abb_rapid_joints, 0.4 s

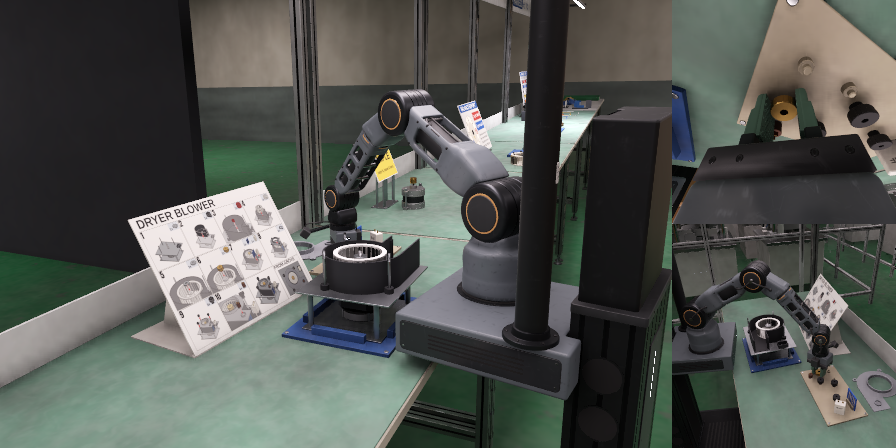R joints 18 51 87 0 42 -66, 550 -160 25, 0 0 -100, 74 -67 0, 29. Torso joints 529. Base. Camera -334 1054 550, 58 -77 -26, -81 -59 -3
MoveAbsJ [18.1,51.1,87.5,0.0,41.6,-66.0], vmax, fine, tool0;
g_MoveTo 29.0;
Set_torso [528.7];
Set_base [0.0,0.0,0.0];

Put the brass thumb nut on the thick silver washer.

MoveAbsJ [17.8,42.7,89.8,0.0,47.4,-67.5], vmax, fine, tool0;
g_MoveTo 0.0;
